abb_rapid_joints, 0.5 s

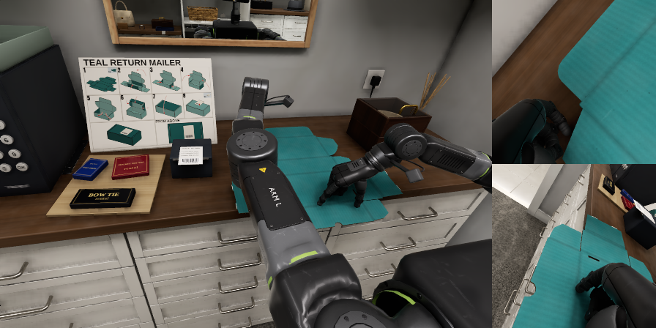R joints 83 39 -70 116 87 -67 -4, 417 -32 12, 1 2 -100, 21 98 2, 61, tips 15 -5 124, 15 99 125, 6 43 74, -10 40 66, -21 39 60. L joints 100 6 -82 25 81 -78 6, 701 140 24, -30 7 -95, -93 20 31, 38, tips 15 -11 114, 15 -83 115, 6 -43 74, -10 -40 66, -21 -39 59. Torso joints 213. Base. Camera -15 356 485, 79 -21 -58, -22 -97 6
T_ROB_R: MoveAbsJ [82.9,39.0,-69.7,115.6,87.0,-66.8,-4.3], vmax, fine, tool0;
T_ROB_R: g_MoveTo 61.2;
T_ROB_R: Set_thumb [14.7,-5.2,124.4];
T_ROB_R: Set_index [15.0,98.7,125.4];
T_ROB_R: Set_middle [6.2,43.4,74.2];
T_ROB_R: Set_ring [-10.0,40.1,66.4];
T_ROB_R: Set_little [-20.8,39.2,59.8];
T_ROB_L: MoveAbsJ [100.3,6.4,-81.6,24.9,81.2,-77.7,6.2], vmax, fine, tool0;
T_ROB_L: g_MoveTo 37.7;
T_ROB_L: Set_thumb [15.1,-10.6,113.7];
T_ROB_L: Set_index [15.2,-83.1,114.7];
T_ROB_L: Set_middle [6.0,-43.5,74.2];
T_ROB_L: Set_ring [-10.1,-40.2,65.9];
T_ROB_L: Set_little [-21.2,-38.9,59.3];
Set_torso [213.2];
Set_base [0.0,0.0,0.0];

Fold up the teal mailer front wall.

T_ROB_R: MoveAbsJ [83.1,38.6,-70.3,115.2,86.7,-67.5,-3.9], vmax, fine, tool0;
T_ROB_R: g_MoveTo 60.8;
T_ROB_R: Set_thumb [14.8,-4.2,124.5];
T_ROB_R: Set_index [15.3,99.1,125.3];
T_ROB_R: Set_middle [6.9,43.4,74.3];
T_ROB_R: Set_ring [-10.1,40.9,65.9];
T_ROB_R: Set_little [-20.5,39.2,59.9];
T_ROB_L: MoveAbsJ [99.5,13.8,-81.7,41.2,80.4,-79.4,15.3], vmax, fine, tool0;
T_ROB_L: g_MoveTo 37.8;
T_ROB_L: Set_index [15.1,-83.4,114.7];
T_ROB_L: Set_middle [5.7,-43.5,74.4];
T_ROB_L: Set_ring [-10.2,-40.1,66.3];
T_ROB_L: Set_little [-21.4,-39.0,58.9];
Set_base [0.1,0.1,0.0];
